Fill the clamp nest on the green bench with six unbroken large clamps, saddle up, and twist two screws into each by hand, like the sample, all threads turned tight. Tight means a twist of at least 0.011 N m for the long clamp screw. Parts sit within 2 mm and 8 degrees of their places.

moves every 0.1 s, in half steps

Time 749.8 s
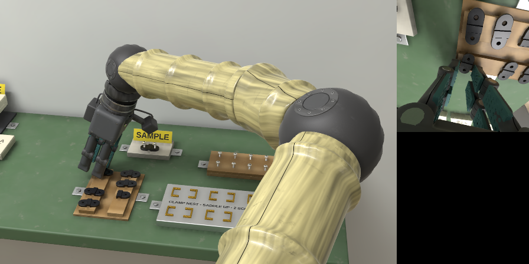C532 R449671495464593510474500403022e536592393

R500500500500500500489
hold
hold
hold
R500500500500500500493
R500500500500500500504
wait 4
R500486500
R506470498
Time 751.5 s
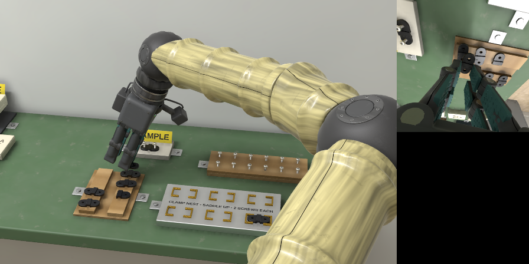C532 R465664491461592505476496403017e548591385

R615500468491494504500e564518456
R617502467491494504500e561520455
R617500467491494504500e557518456
R618500468491494504500e549516459
R618500468491496504500e546518461
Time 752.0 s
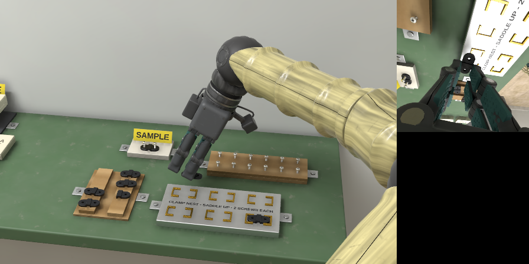C532 R496664482457590497482488402017e564596373

R614500469491496504500
R606500469491496504500
R588504475492496503500
R570510481494496502500e519514481
R548518487e513518491
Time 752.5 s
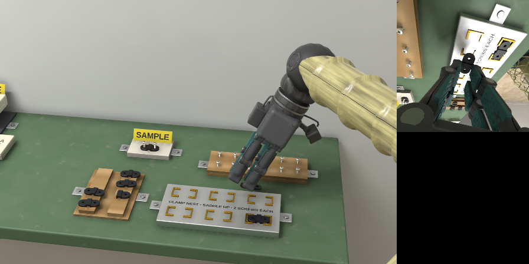C532 R523665475454588489486480403017e573599364

R522524494497498500500e504516499
R508516497
R500506500
hold
hold
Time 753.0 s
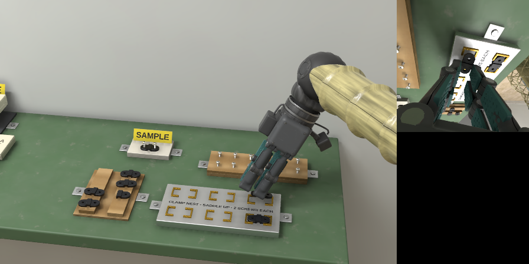C532 R526668474454588487486479403017e574602364

hold
R497502500
R496506498
R496510498
R499508498
R503504500
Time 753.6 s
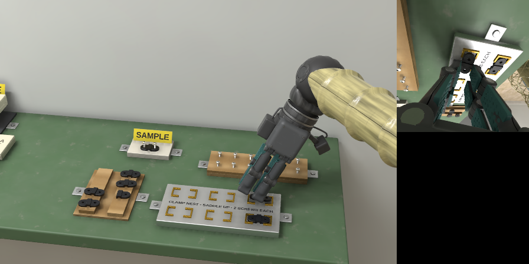C532 R526670474454588487486479403017e574602364

R503500500502500499500
R499500498511500495500
R498502497522500489500
R498504494525500487500
R498506494523500488500e525488462
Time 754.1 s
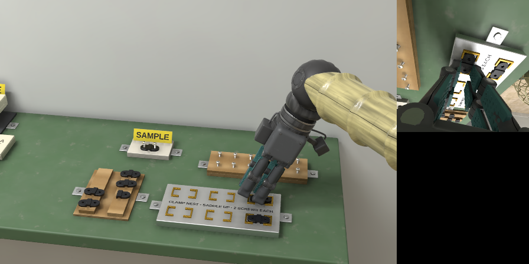C532 R525670473460592499485492401017e578599359

R498504497514500492500
R499502498506500498500
hold
hold
R500500500500500500510
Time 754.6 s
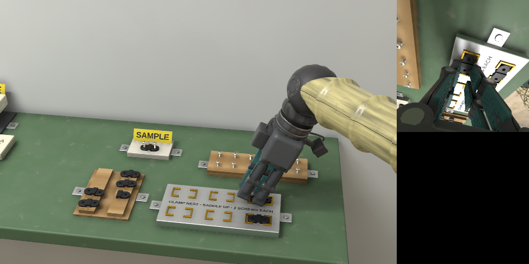C532 R525671473463593505485500401017e580598356

R500500500500500500505
hold
hold
R497494500
R496480501
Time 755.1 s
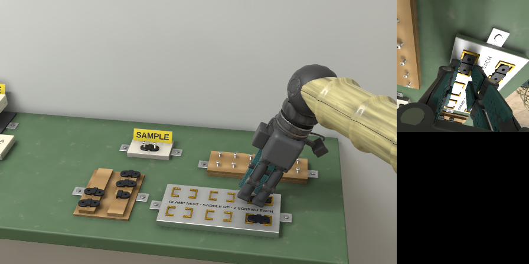C532 R525671473463593505485500401022e580598355

R484468502
R462462503500502500500
R436470504e483480517
R411482508500502500500e476484528
R393494509500502500500e468488538
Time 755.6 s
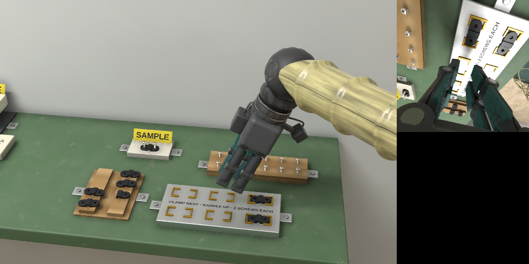C532 R513663474463593506484500401022e576593359

R382498512500504500500e460484544
R377498511500504500500e454482549
R379498511500504500500e453484547
R380500508e450484547
R381500510500504500500e445484547
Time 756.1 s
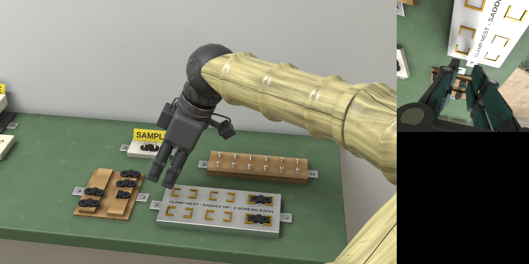C532 R481663477463593506481499402022e563589371

R381500510e443486547
R384498510502502499500e440486546
R397500508503502500500e447488539
R415502505501502502500e453494534
R436508504e464500526
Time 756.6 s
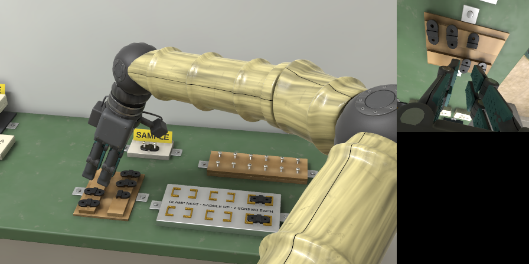C532 R452663479464593508479500402022e548585383

R461518504500502500500e475508520
R480520503e490510510
Re497502502
R500502500
hold
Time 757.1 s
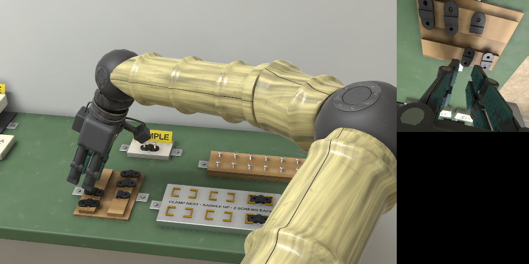C532 R446666479464593508478500403022e544586386

hold
R500508500
R500516500
R499518498500498500500
R500516500
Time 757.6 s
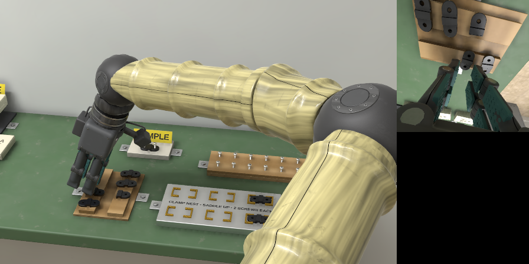C532 R446669479464593508478500402022e544587386

R500512500
R500508500
R499504498
hold
R500500500500500500489
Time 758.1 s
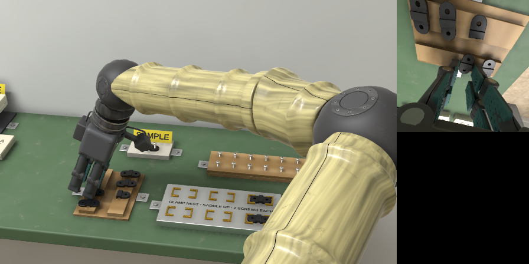C532 R446671479464593508479500402023e544588387

hold
hold
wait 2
R497500500500500500493
R497500500500500500504
hold
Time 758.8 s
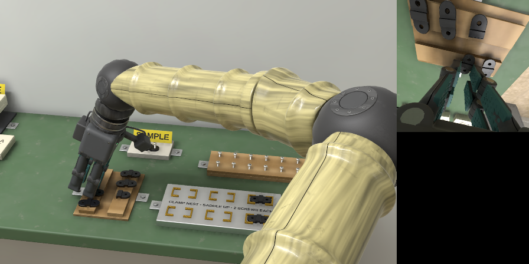C532 R446671479464593508479500402017e544588387

R500500500
hold
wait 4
R503484500
R510468497498500501500e513496491
R535462490495498504500
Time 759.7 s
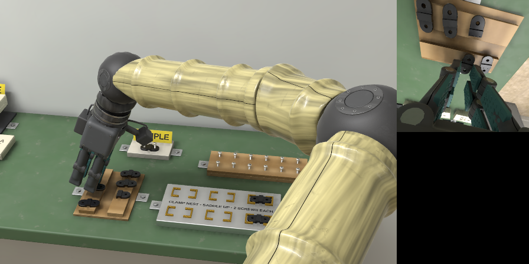C532 R448667479463593507479499402017e545587386

R564472483494498505500
R594482476492498506500
R614492469489496505500e573522447
R623498465488496507500e575530443
R627502464488496507500e571528441
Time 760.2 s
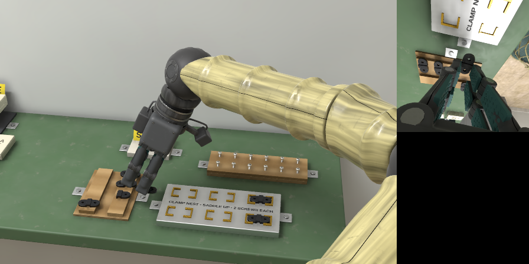C532 R476664472458591499482490402017e562591374

R625500464489496505500e564522441
R618500466488496504500e552522450
R603504472488496504500
R585510478490496503500
R555518484494496502500
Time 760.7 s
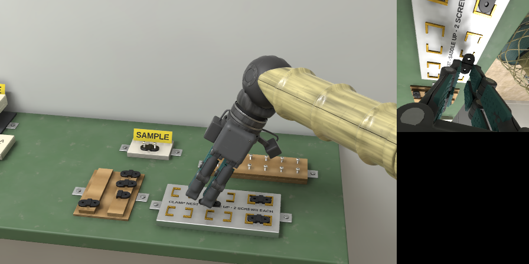C532 R504665464454588489486480403017e575596361

R531524492496498501500
R510520497
hold
hold
hold
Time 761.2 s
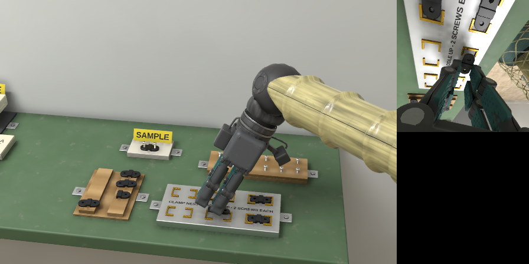C532 R506668463454588487486479403017e576598360

hold
R500500500
R499504498
R498508497
R499510498
R500508500
hold
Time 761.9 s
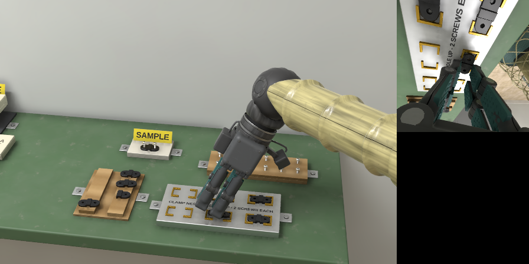C532 R506670463454588487486479403017e576599360

R500500500502500499500
R499502498511500495500e509496486
R499504496522500489500
R498506494526500488500
R495506494523500488500
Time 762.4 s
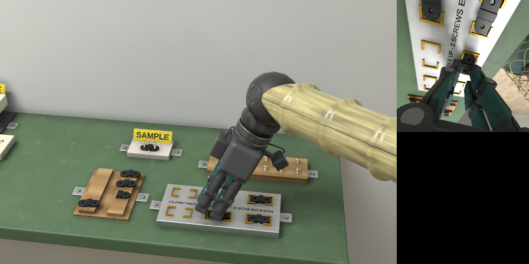C532 R506671462460592499485493401017e579596355

R498506497514500492500
hold
R498502501500500500500
hold
R500500500
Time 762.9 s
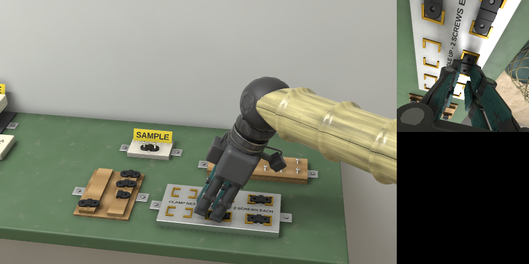C532 R505671462463593506485500401017e580594353

hold
hold
hold
R500500500500500500510
R500500500500500500505
hold
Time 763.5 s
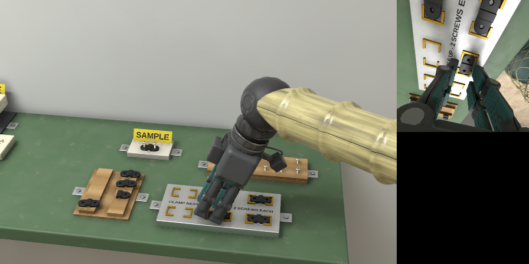C532 R506671462463593506485500401027e580594353

R496490501
R493474500
R472464503500498500500
R446464507500496500500
R413476514500496500500e467484539
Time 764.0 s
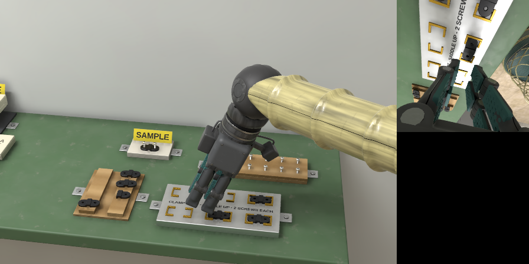C532 R500665462463593505486500401022e578590355

R391488517500496500500e454490556
R377498518500494500500e444492566
R371498520500494500500e436490569
R371498517500494500500e432492567
R374498517501494502500e430492563
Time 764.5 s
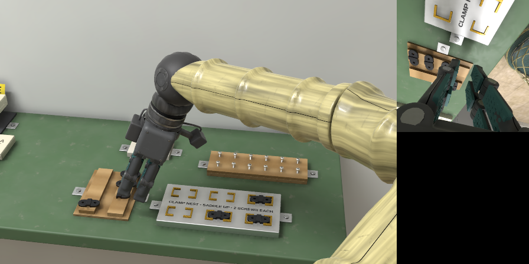C532 R468663467463593503491500400022e562587372

R389500517501496502500e437494553
R406502514501496502500e444498546
R434512508e460506534
R462520505500498500500e477512522
R482518503e488508511
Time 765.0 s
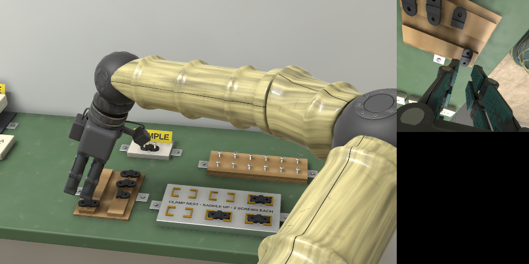C532 R446665470463593502495500400022e549587383

hold
hold
hold
R500510500
R500518500
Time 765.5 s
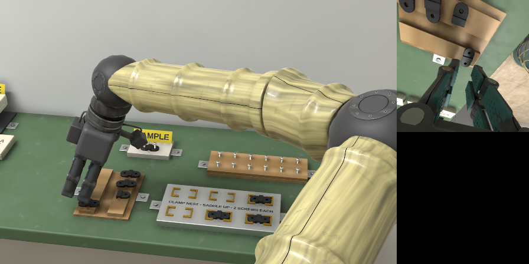C532 R445667470463593502495500400022e548588384

R500518500
R500514500
R500512500
R500508500
R500504500
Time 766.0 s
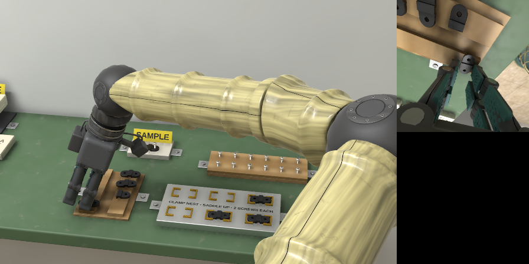C532 R445671470463593502495500400022e548590385

R499500498500500500489
hold
hold
hold
hold
R500500500500500500493
R500500500500500500504
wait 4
R501486502
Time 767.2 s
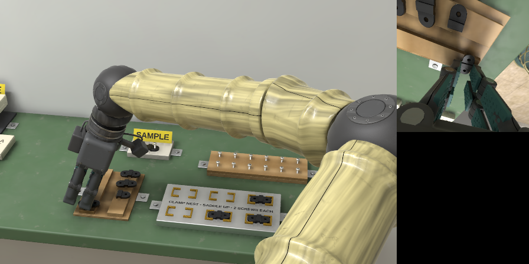C532 R445671470463593502495500400017e548590385

R507472502498500501500
R525466504497502502500e518500487
R548470505495504504500
R577482508492504503500
R596490509492504503500
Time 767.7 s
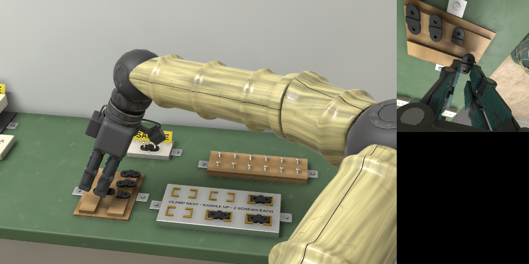C532 R455664471461592499493496400017e553589380

R609498510491504504500e546524469
R615500512488504504500e545532470
R618502513488504504500e539526472
R615500512490504503500e533520474
R610500512491506504500e528518477
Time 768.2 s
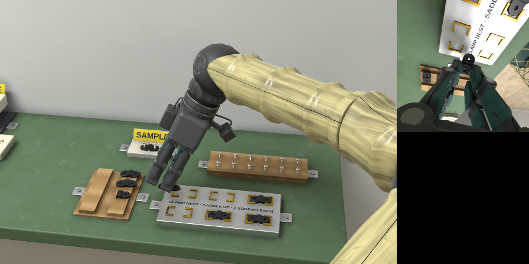C532 R486664475457590492490487401017e565595372

R601502510492506503500e523516481
R589506510492504503500e516516488
R569510507494502502500e509516496
R544518505496502501500e504514499
R521522502497502500500e502518503
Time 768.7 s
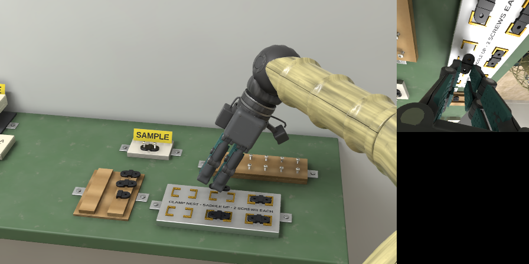C532 R508666477454588488487480403017e569600369

R507516500e501510502
hold
hold
hold
R498500501
hold
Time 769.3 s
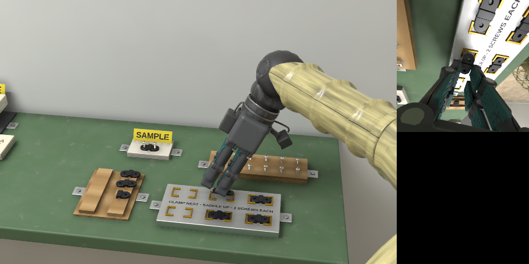C532 R509668477454588488486479403017e569601369

hold
R498500501
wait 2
R497498500
hold
R499500498
R498504497
